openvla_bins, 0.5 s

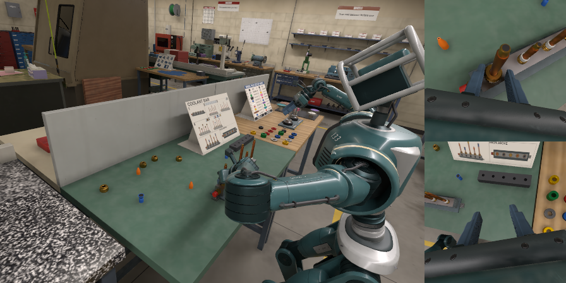R 402 -166 1235, -68 60 43, 22 -40 89, 50. L 51 162 920, -30 35 89, 94 -2 33, 37. Base. Camera 586, 10 -90 -42

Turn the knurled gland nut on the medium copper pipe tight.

128 128 128 128 128 128 116 124 130 123 131 108 119 83 128 128 128
